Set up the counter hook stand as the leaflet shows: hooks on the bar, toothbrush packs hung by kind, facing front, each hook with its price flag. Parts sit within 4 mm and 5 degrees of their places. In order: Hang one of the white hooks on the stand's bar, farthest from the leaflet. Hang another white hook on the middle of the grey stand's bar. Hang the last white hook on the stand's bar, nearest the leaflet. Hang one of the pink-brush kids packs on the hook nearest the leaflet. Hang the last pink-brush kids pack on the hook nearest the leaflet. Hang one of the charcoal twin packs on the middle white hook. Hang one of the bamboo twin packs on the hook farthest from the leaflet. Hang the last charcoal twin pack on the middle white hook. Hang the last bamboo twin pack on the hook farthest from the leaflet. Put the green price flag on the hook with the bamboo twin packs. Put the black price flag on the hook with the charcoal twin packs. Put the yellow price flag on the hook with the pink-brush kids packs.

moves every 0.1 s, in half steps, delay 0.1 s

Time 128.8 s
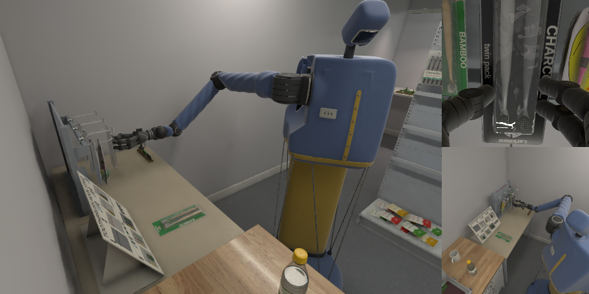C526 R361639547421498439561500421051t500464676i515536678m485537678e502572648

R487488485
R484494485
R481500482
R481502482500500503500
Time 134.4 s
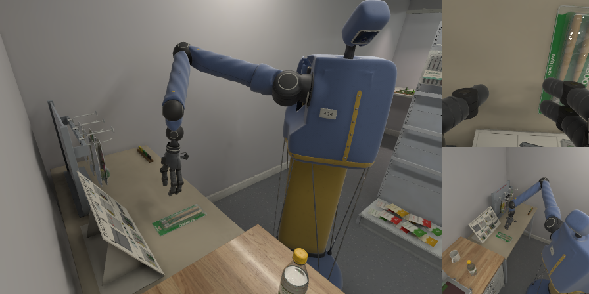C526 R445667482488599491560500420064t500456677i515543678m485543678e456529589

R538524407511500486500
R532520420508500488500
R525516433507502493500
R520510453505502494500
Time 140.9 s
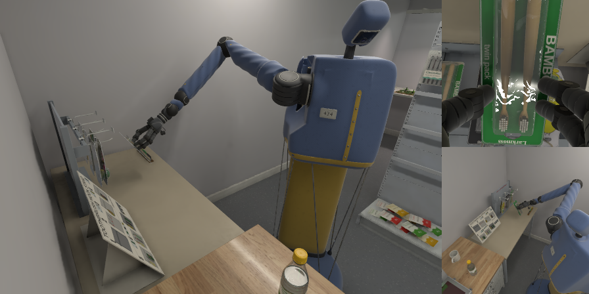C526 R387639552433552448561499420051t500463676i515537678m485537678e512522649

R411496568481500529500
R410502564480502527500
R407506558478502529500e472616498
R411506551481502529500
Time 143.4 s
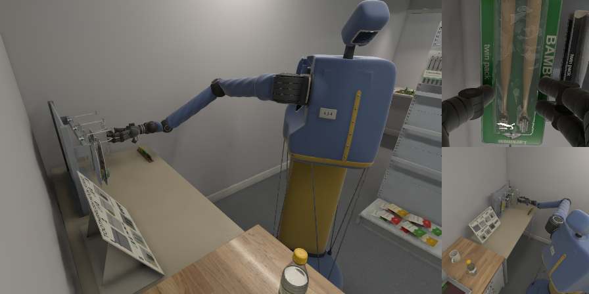C526 R341643579420498439561500420051t500463676i515537678m485537678e502583646

R493476490
R491474489
R488476489
R487480488500498500500
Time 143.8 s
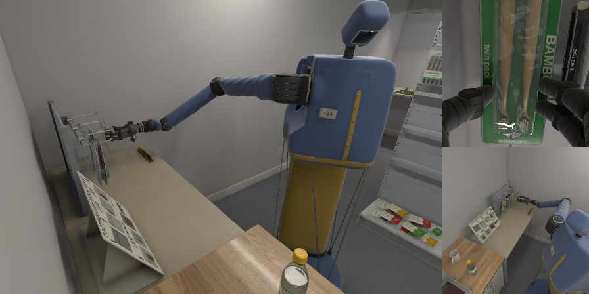C526 R339639578421498439561500421051t500463676i515537678m485537678e501581646

R485486486
R484494485500500500500
R483500484
R481502479
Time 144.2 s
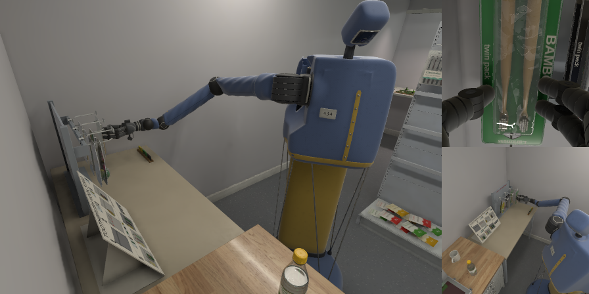C526 R336637576421498439561500421051t500463676i515537678m485537678e499581644

R478502477499500501500
R474502475497500503500
R470500474
R468500473499502501500
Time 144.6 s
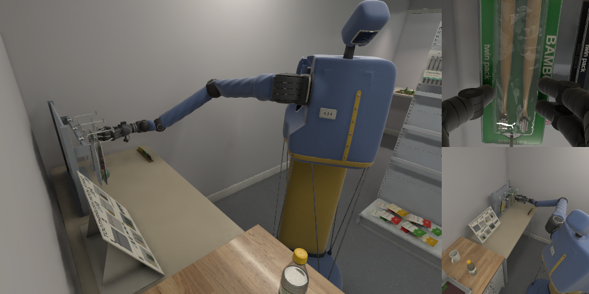C526 R330638571421497439561500421051t500463676i515537678m485537678e494584640

R471498473499502501500
R478498479
R487500485500500503500
R495502490
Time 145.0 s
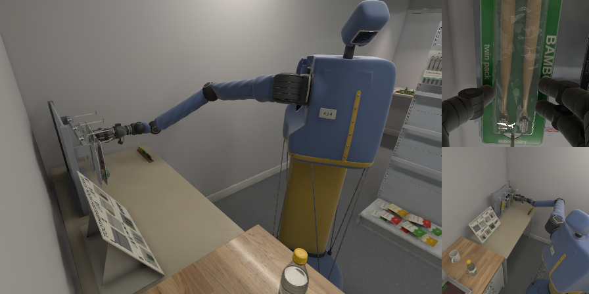C526 R324639567421495439561499421051t500463676i515537678m485537678e489588635

hold
R501498499
R503498500t500519495i500483496m500484496
hold
hold
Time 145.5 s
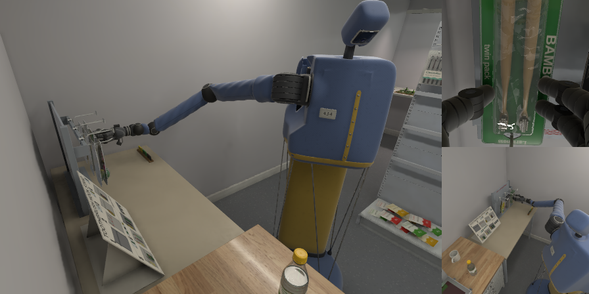C526 R323640566421495439561500421051t500463676i515536678m485537678e488589634

hold
Rt500510498i500492498m500492498
Rt500501500i500499500m500500501
Rt500499500i500501500m500502500
Rt500498500i500503500m500503500
Rt500497500i500504500m500503500
Rt500495500i500505500m500505500
Rt500495500m500503500
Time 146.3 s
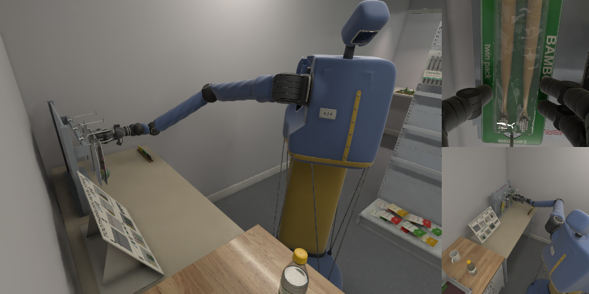C526 R323640566421495439561500421057t500460677i515540678m485540678e488589634

Ri500502500
hold
hold
hold
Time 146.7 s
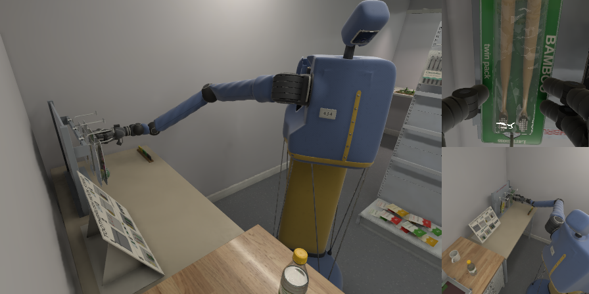C526 R323640566421495439561500421065t500456676i515543678m485542678e488589634

hold
R520496511
R539496526501500499500
R558496541503500497500
R564494543
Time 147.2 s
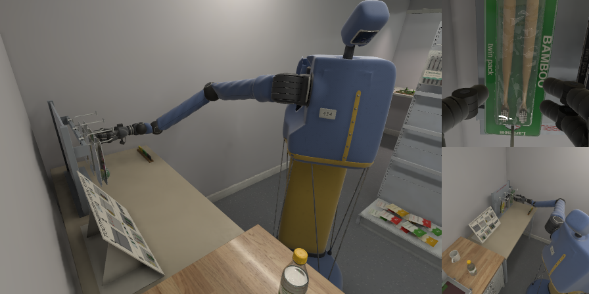C526 R328640570421496439561500421065t500456676i515543678m485542678e492588637

R556492539503498497500
R542494528
R523496513
R507498501500500500500
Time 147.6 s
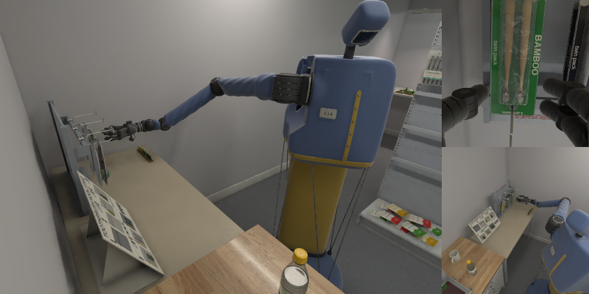C526 R338639577421498439561500421065t500456676i515543678m485542678e500582645

hold
hold
R530484509498500493500t500504500i500496500m500496500
R559470519497502486500t500512500i500488500m500488500
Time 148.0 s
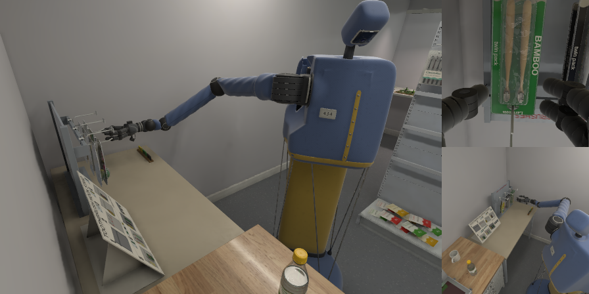C526 R338639577421498439561500421065t500456676i515543678m485542678e501582646

R584460530498504479500t500512500i500488500m500488500
R594458531498504476500t500512500i500488500m500488500e565406545
R596462535498506470500t500508500
R593466535496506466500t500505499i500496499m500496499
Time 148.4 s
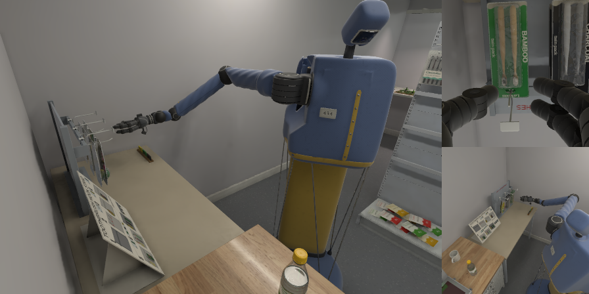C526 R356632584419510442557488419038t500469677i515530678m485529678e515565656

R582474533496508466500t500503500i500497500m500497500
R572480529495508468500t500503499i500497499m500497499e546408510
R560486527496508469500t500510497i500492498m500492498e518396492
R552492524498510470500t500501500i500499500m500499500e494382475
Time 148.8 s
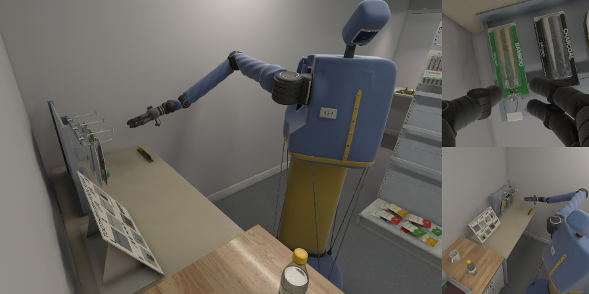C526 R373627591420527447547473416029t500474676i515526678m485525678e529543661

R547494523498512470500t500506499i500495499m500495499e482380464
R544500520498514468500t500497502i500500501m500501501e479388458
R542504523498516465500t500503500i500497500m500497500e479400455
R535510522498518465500t500497501i500502501m500502501e477418457
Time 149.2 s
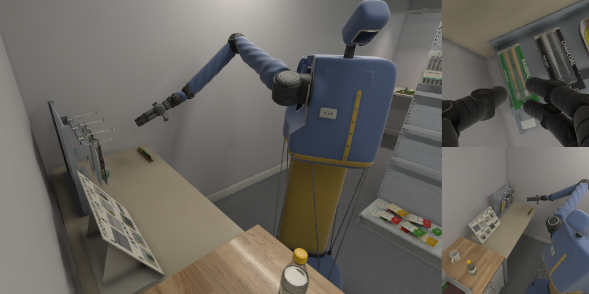C526 R382628597423544454531463413021t500478676i515522677m485522677e529517655

R529514522499518466500t500498501i500501501m500501501e476436461
R523520519499520466500e473450464
R517522516500522467500
R510526515500522467500
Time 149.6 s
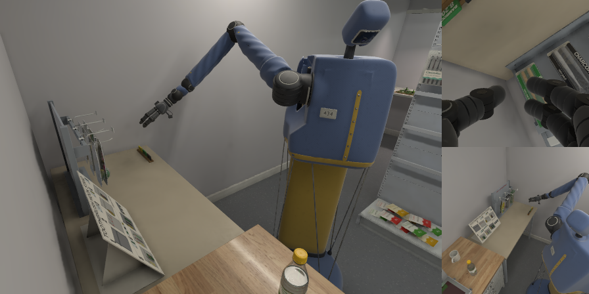C526 R388631602429560462511457411024t500476676i515523678m485523678e526501647

R506528514502522469500
R502532513503524467500
R499536510505526469500
R495538509503528470500
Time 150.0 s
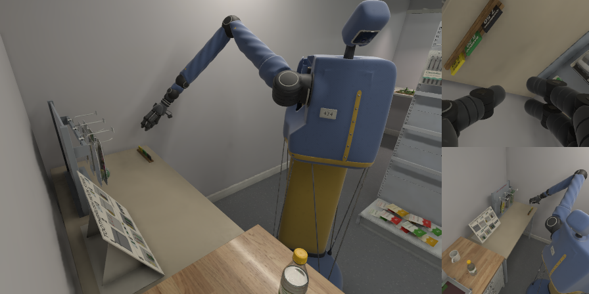C526 R389639606441577475483458411024t500476677i515523678m485523678e519494640

R492540509505528472500
R488542510508528471500
R485544508508528471500
R480548506509530473500
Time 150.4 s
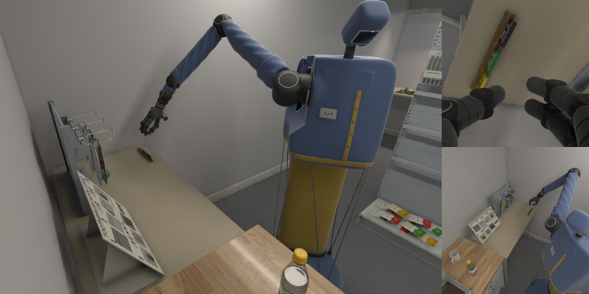C526 R387649609454588488457467416024t500476677i515523678m485523678e507493631

R479550505509530476500
R476552505511530477500
R473552505512530476500
R473550502512528478500
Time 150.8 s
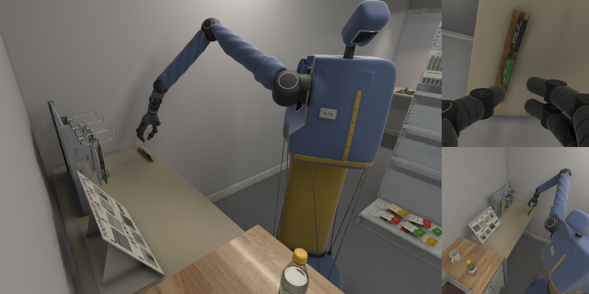C526 R383659611467595500438479425024t500476677i515523678m485523678e491499621

R476548502512526481500
R480536501511520486500
R486524500508514491500
R494508500504508496500
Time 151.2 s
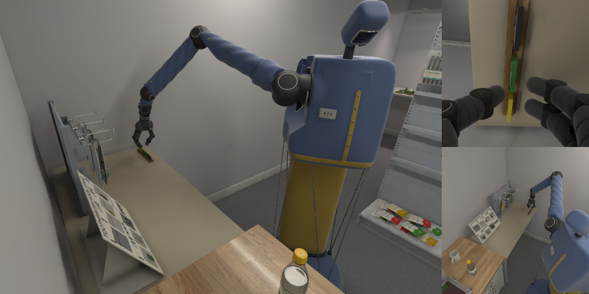C526 R378670612482598512423494436024t500476677i515523678m485523678e476508610

hold
R503496500
hold
hold
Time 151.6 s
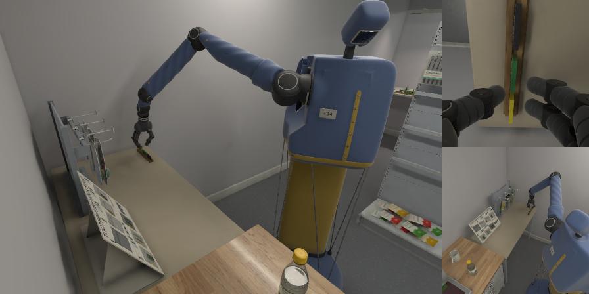C526 R378671613485598514421497439024t500476677i515523678m485523678e473510608

hold
hold
R501498499
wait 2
R501498499
R501508499
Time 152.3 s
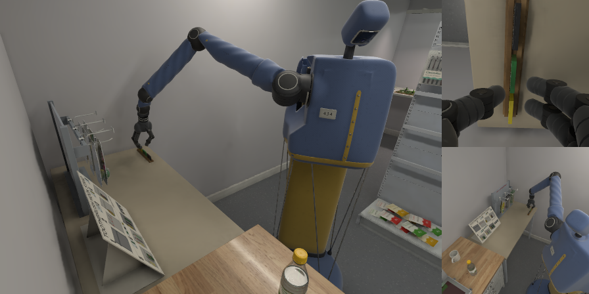C526 R377671613485598514421497439024t500476677i515523678m485523678e473511608

R504522498501502499500
R504532498
R504532498
R504528498500502500500
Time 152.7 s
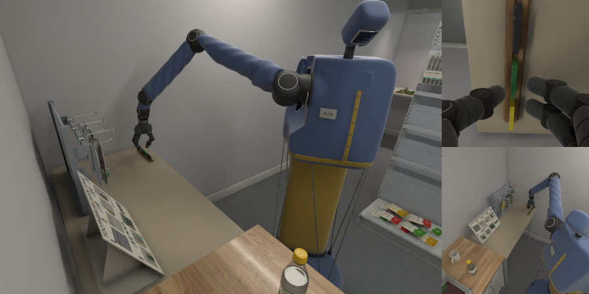C526 R377676613486598515420497440024t500476677i515523678m485523678e471514607

R504524498
R503516500
R501510499
R501504499
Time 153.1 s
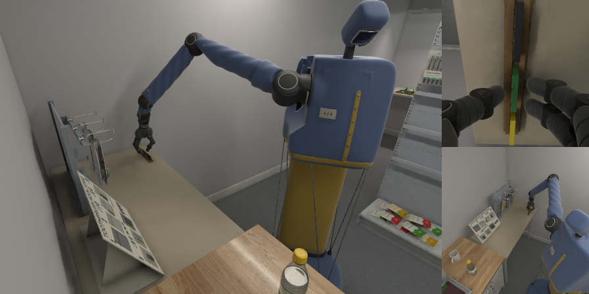C526 R378682613486598515420498441024t500476677i515523678m485523678e469517607

hold
hold
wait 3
R504496498
hold
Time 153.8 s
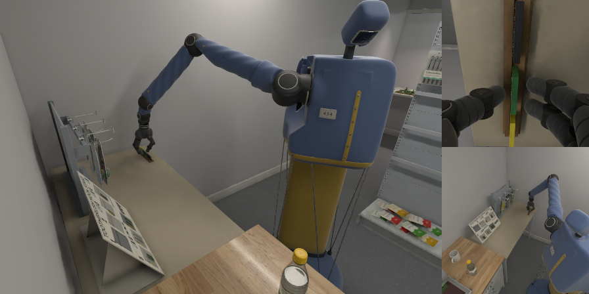C526 R378682613486598515420497440024t500476677i515523678m485523678e469518606

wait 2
Rt500505500i500495500m500494500
hold
Rt500505500i500494500m500494500
Rt500505500i500494500m500494500
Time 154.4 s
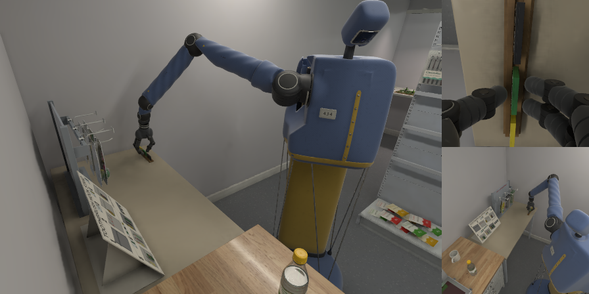C526 R378682613486598515420497441020t500478677i515521678m485520678e469518607

Rt500505500i500494500m500494500
Rt500505500i500494500m500494500
Rt500505500i500494500m500494500
Rt500501500i500498500m500499500
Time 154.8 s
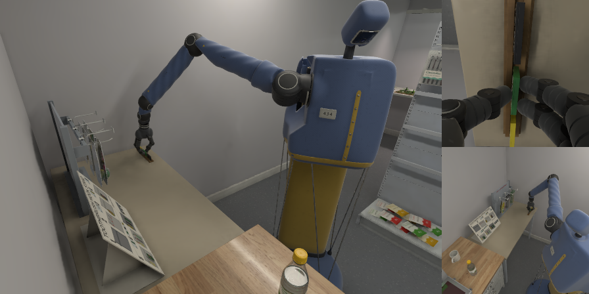C526 R378682613486598515420497440006t500485677i515513678m485513679e469518607

Rt500506498i500496498m500495498
Rt500511495i500492496m500491496
Rt500515492i500489494m500488494
Ri500489495
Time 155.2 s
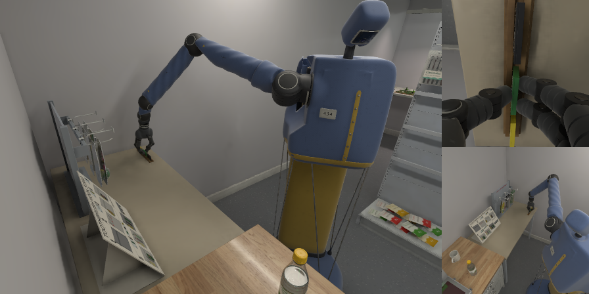C526 R378682613486598515420497440003t500486677i515512678m485511679e469518607

Rt500515494i500488496m500487495
Rm500488495
hold
hold
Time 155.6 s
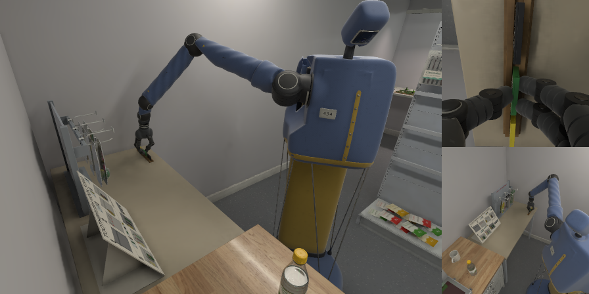C526 R378682613486598515420497440002t500487677i515511678m485511678e469518607

hold
Rt500507497i500494498m500494498
Rt500500499i500499500m500499500
Rt500498500i500501500m500501500
Rt500498500i500503500m500503500
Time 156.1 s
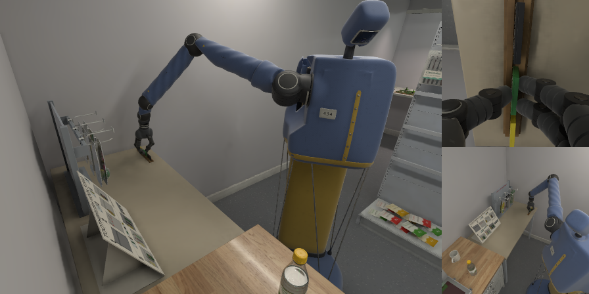C526 R378682613486598515420497440004t500485677i515511679m485512679e469518607

Rt500497500i500504500m500504500
Rt500493500i500509500m500508500
Rt500492500i500509500m500509500
Ri500507499
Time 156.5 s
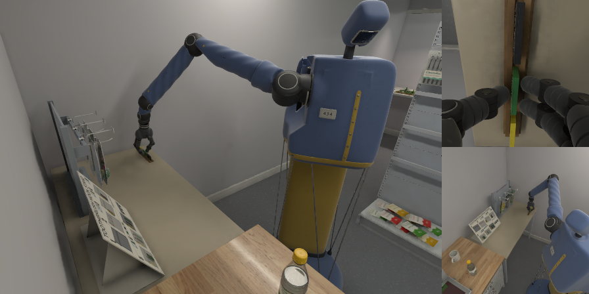C526 R378682613486598515420497441015t500480677i515518679m485517679e469518607

hold
hold
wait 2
R503488500
R503470500
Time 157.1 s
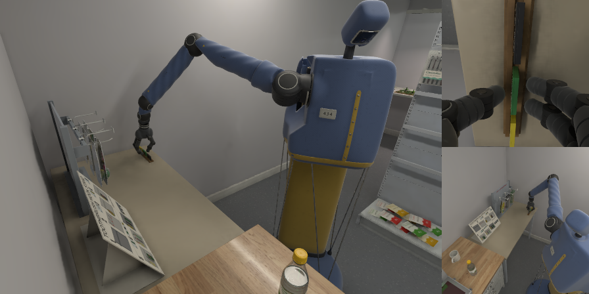C526 R378682613486598515420497440025t500476677i515523678m485523679e469518607

R501454499
R501448499
R503452500
R501464499
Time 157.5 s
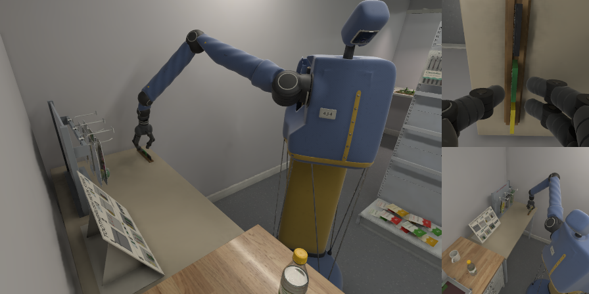C526 R378675613486598515420497441025t500476677i515523678m485523679e472513608

R500476500
R501488499
hold
hold
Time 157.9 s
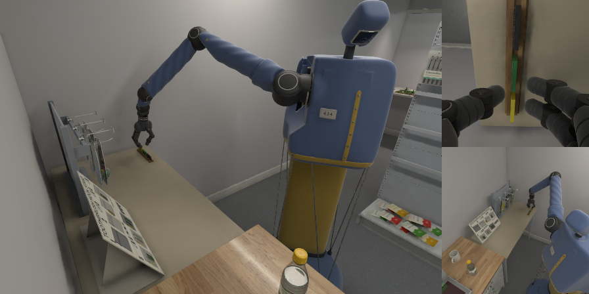C526 R378670613486598515420497441025t500476677i515523678m485523679e473510608

hold
R503510500
R503526500
R501536499
R501538499
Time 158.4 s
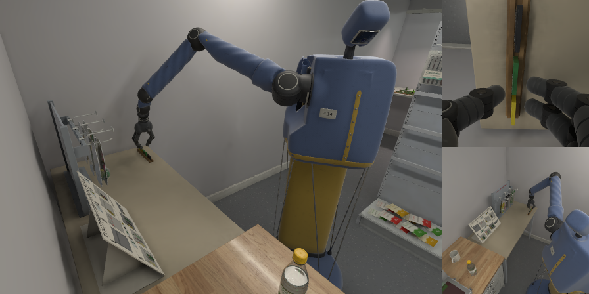C526 R378673613486598515420498441025t500476677i515523678m485523679e472512608

R501534499
R503528497
R503518500
R503512500
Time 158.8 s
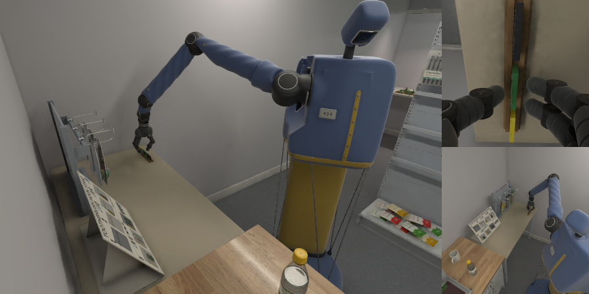C526 R378680613486598515420498440025t500476677i515523678m485523679e470517607

hold
hold
hold
Rt500506499i500496500m500494499
hold
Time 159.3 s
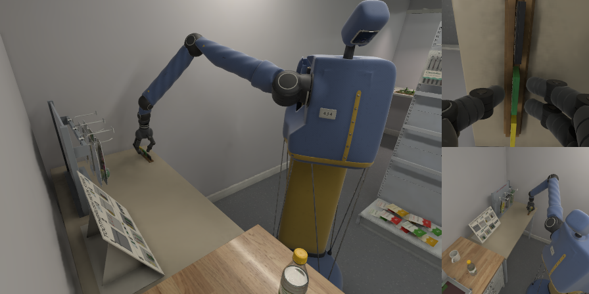C526 R378683613486598515420497440025t500476677i515523678m485523679e469518607

Rt500506500i500496501m500494500
Rt500504500i500495500m500495500
Rt500504500i500495500m500495500
Rt500505500i500494500m500494500
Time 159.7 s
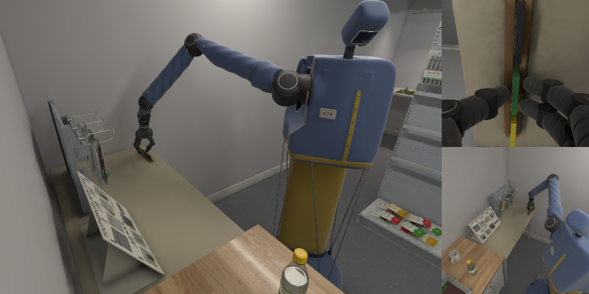C526 R378683613486598515420497440013t500482677i515518678m485516678e469518607

Rt500505500i500495500m500495500
Rt500505500i500495500m500495500
Rt500501500i500499500m500498500
Rt500506497i500495498m500494497
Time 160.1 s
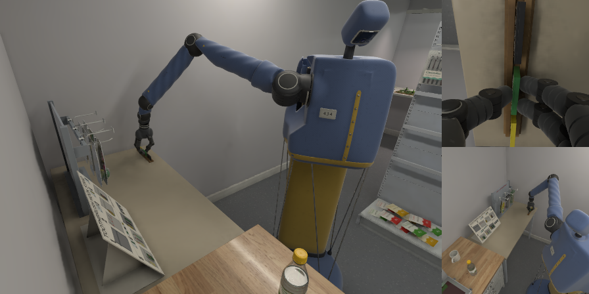C526 R378682613486598515420497440004t500486677i515513679m485512679e469518607

Rt500511495i500491496m500490496
Rt500515493i500488495m500488494
Ri500489495
Rm500487495
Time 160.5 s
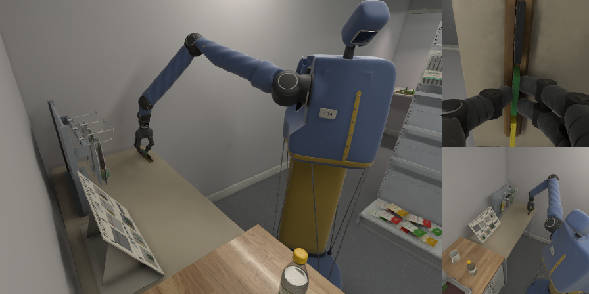C526 R378683613486598515420497440002t500487676i515512678m485512678e469518607

Rm500488495
hold
hold
R501484499
R501468499
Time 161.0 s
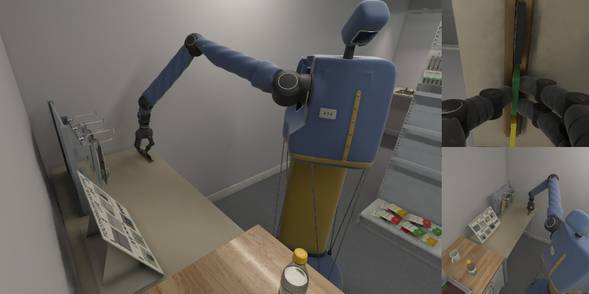C526 R378683613486598515420497440002t500487676i515512678m485511678e469518607

R501444499
R500426497
R497408494
R488398489
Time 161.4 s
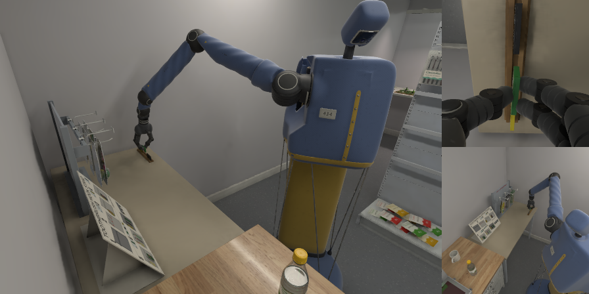C526 R378673613486598515420497441002t500487676i515512678m485511678e472511608

R481392485
R475392480
R471394475500500500500
R465394473499500501500
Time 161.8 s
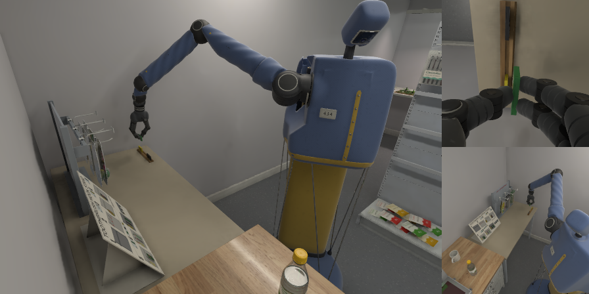C526 R375654610485598515420497440002t500487676i515512678m485511678e478500607

R461398469
R459400467e483478457
R455404463500498500500
R452406460
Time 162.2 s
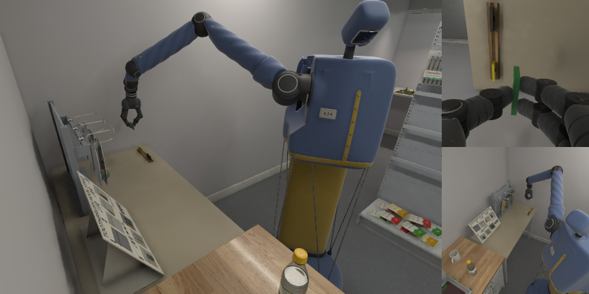C526 R366630604485598514420496440002t500487676i515512678m485511678e479492602

R446410458
R443414455499500501500
R441420452
R438422452
